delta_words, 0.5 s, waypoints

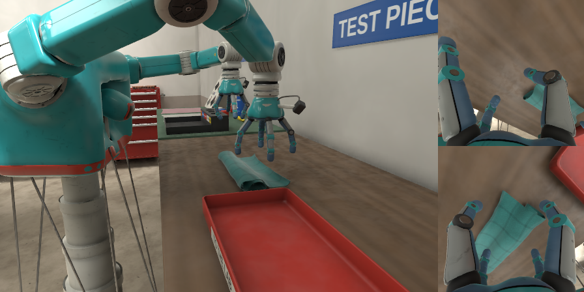R 108 182 719, -1 100 -1, -100 -1 -3, 117, tips 0 -65 123, 66 0 124, 0 65 124, -66 0 124. L 40 147 1061, 0 100 0, 100 0 9, 60, tips 0 37 123, 96 0 109, 0 -37 123, -96 0 108. Base. Camera 267, -1 23 97, 100 3 0

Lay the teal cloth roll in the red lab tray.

R left 33 down 7 away 33 cw 17 close 28t500513499i485500499m500485499r514500499 L near 1 tipaway 0t500499500i500500500m500500501r500500500 B500500500
